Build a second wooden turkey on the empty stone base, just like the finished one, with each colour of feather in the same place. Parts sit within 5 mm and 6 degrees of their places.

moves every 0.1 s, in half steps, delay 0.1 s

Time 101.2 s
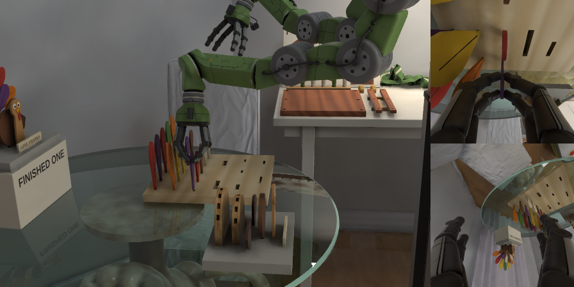C520 R508584735454583468557500418126t518426647i518574647m482574647r482426647e579566700 L482637612495593465599500485000t518508646i518492646m482491646r482508646e550572591

L482432456510500499500
L477436432516500498500
L477442414524500495500
Re498498502 L481450402529500494500e497496434
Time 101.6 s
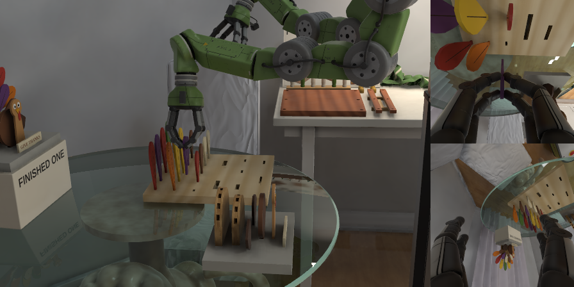C520 R508584735454583468557500418126t518426647i518574647m482574647r482426647e579566700 L478623602495596473599501485000t518508646i518492646m482492646r482508646e550568585

L486460395531500494500
L494470392531500494500
L498478389533500494500
L503484389533500494500
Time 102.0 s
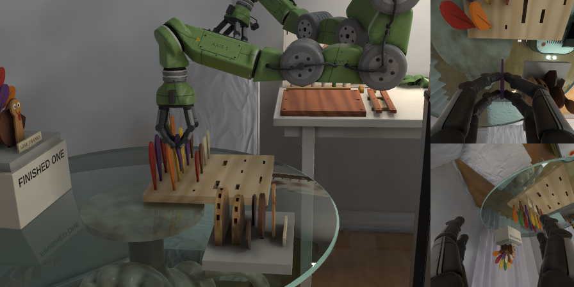C520 R508584735454583468557500418126t518426647i518574647m482574647r482426647e579565700 L476615581500600497599500485000t518508646i518492646m482492646r482508646e551567570

L509492388532500496500
L515498387532500496500
Re498498500 L518504389533500494500e493496432
L522510388533500494500e489494431
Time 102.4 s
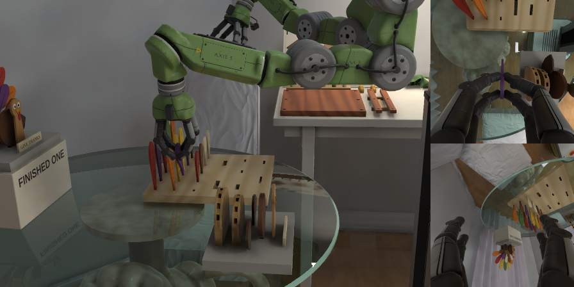C520 R508584735454583468557500418126t518426647i518574647m482574647r482426647e579565700 L478614558503598522599501485000t518508646i518492646m482492646r482508646e552565556

L526514390531500494500e489492431
L530518393531500494500
L535524397531502494500
Re498498500 L539528400532502496500e484496423
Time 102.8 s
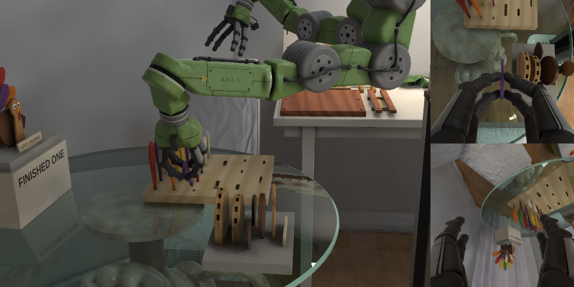C520 R508584735454583468557500418126t518426647i518574647m482574647r482426647e579565700 L484617535507589545599500485000t518508646i518492646m482492646r482508646e550563541

L543534401532500496500
L548540407532500496500
L551542415530500496500
L553546428526500495500
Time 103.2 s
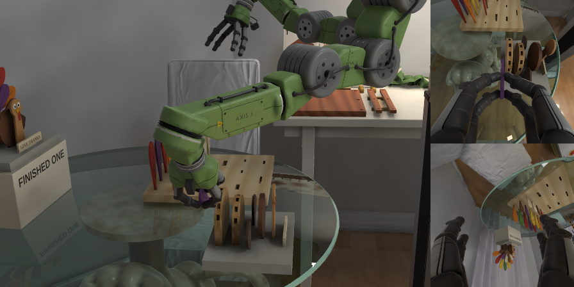C520 R508584735454583468557500418126t518426647i518574647m482574647r482426647e579565700 L493625516510575566599501484000t518508646i518492646m482492646r482508646e547562523

L551546445518500496500
L544542470508500499500
L535536493502500500500
Re495510505 L526528513
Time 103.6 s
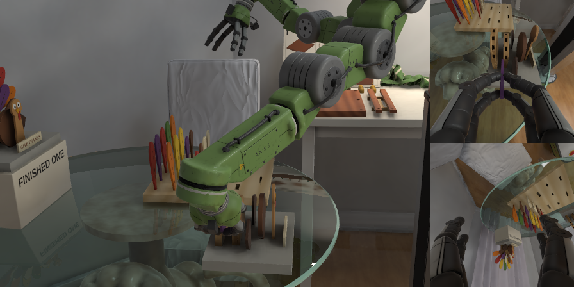C520 R507584734454583468557500418126t518426647i518574647m482574647r482426647e579565700 L503634506511566574599501484000t518508646i518492646m482492646r482508646e546563510

L517518524500500500500
L509510523
L504502514
hold
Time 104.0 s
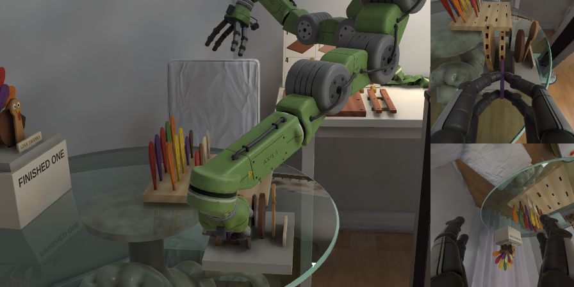C520 R508584735454583468557500418126t518426647i518574647m482574647r482426647e579566700 L506638510512566574599501484000t518508646i518492646m482492646r482508646e549567513

hold
hold
hold
hold
L503500504
